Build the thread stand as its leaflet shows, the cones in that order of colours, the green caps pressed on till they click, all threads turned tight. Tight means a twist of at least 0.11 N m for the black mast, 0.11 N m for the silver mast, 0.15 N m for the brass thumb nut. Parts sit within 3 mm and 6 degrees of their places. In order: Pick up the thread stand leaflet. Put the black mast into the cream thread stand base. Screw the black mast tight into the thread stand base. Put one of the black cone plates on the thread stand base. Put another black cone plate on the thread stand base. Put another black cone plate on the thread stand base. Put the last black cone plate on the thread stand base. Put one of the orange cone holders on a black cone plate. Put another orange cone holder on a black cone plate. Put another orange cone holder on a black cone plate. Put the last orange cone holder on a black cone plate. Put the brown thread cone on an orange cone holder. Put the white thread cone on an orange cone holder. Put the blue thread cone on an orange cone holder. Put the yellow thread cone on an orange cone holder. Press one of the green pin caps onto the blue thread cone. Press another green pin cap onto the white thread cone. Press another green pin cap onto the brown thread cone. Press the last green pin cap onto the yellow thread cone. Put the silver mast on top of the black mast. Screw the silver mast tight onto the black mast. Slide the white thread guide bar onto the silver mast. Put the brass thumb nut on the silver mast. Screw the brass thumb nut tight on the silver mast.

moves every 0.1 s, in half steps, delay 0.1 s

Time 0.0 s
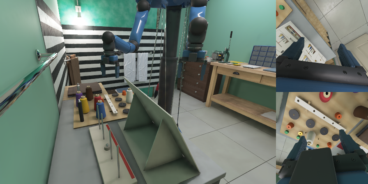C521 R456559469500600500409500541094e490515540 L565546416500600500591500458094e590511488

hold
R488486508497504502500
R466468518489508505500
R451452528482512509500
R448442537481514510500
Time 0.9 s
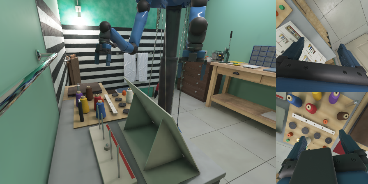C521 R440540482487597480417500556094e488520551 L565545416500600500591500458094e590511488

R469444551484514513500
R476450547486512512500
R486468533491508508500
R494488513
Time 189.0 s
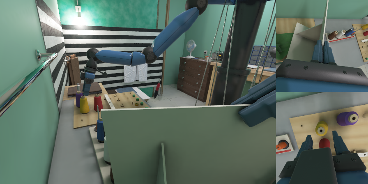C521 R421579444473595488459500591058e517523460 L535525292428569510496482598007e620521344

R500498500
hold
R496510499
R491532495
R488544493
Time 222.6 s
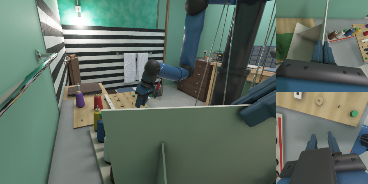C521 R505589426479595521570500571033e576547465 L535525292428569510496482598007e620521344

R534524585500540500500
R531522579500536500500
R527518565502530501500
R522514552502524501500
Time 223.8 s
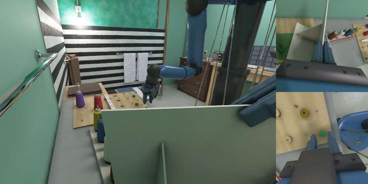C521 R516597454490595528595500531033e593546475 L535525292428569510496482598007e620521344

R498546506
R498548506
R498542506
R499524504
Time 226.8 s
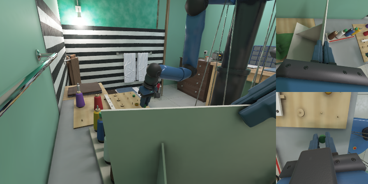C521 R509592433482595524580500560021e581547469 L535526292428569510496482598007e620521344

R475466413500464500500
R475466413500464500500
R475466410498462499500
R475468410498462499500
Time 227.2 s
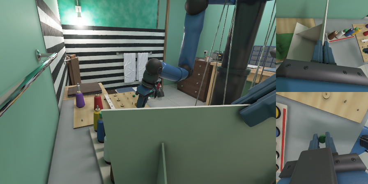C521 R503585413476595518560500580021e571546459 L535525292428569510496482598007e620521344

R475472410500464500500
R476474409499464502500
R476476409499464502500
R476480409500464500500
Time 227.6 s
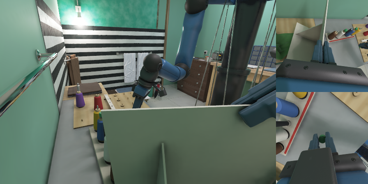C521 R498578392472595511534500594021e562543447 L535525292428569510496482598007e620521344

R475484407498462499500
R474484405498462499500
R474486405497464500500
R476486406499464502500
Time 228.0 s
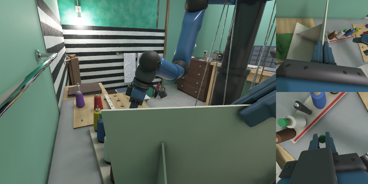C521 R492575371470595503506499600021e554537433 L535525292428569510496482598007e620521344

R477486407500462500500
R478486410498464499500
R478488416497468500500
R483490429499472502500
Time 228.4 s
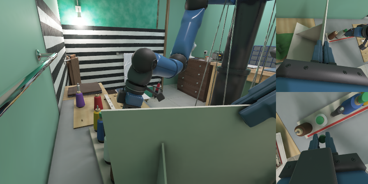C521 R487572350471596495478499598021e547527420 L535525292428569510496482598007e620521344

R486490445499478502500
R489492460498484499500
R493496474498490499500
R496498489499494502500
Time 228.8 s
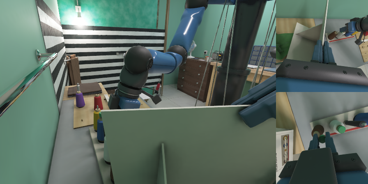C521 R484570337473596489461499592021e542518411 L535526292428569510496482598007e620521344

hold
R502498501500500500500
hold
hold
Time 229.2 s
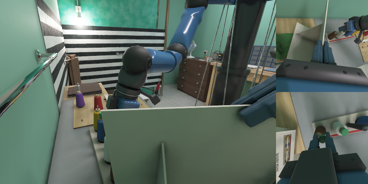C521 R483570335472595488459499591021e542516410 L535525292428569510496482598007e620521344

hold
R505500491
R507502482
R507504485
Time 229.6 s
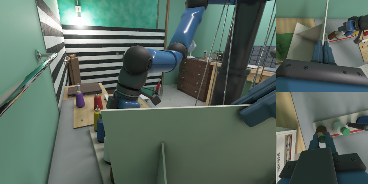C521 R484570333473595488459499591021e542516409 L535525292428569510496482598007e620521344

R505504491
R503508497
R500514500
R500518500
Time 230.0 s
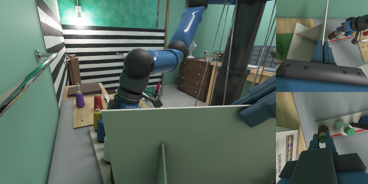C521 R484572332473595488459499591021e542514407 L535526292428569510496482598007e620521344

R502518501
R502516501
R502516501
R500514503
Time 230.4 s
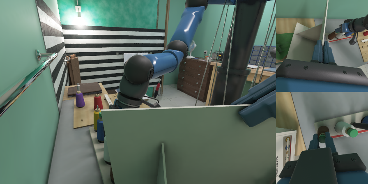C521 R484576331472595488459499591021e542513407 L535525292428569510496482598007e620521344

R500518503
hold
hold
R500504503
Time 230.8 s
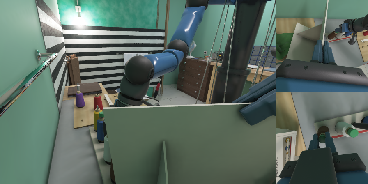C521 R484576331472595487459500591021e542513407 L536525292428568510496482598007e621521344

R500494503
R500490503
hold
hold
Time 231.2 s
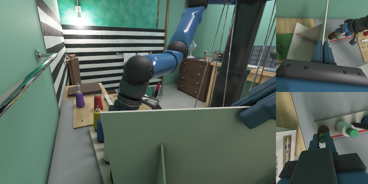C521 R484576331473596488459500591021e542514407 L535526292428569510496482598007e620521344

hold
R502490501500500500512
hold
hold
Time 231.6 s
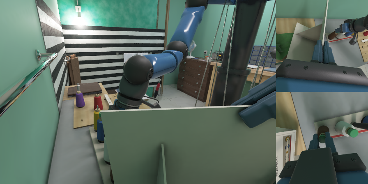C521 R484576331473596488459500591021e542514407 L535526292428569510496482598007e620521344

hold
hold
R502502504
hold
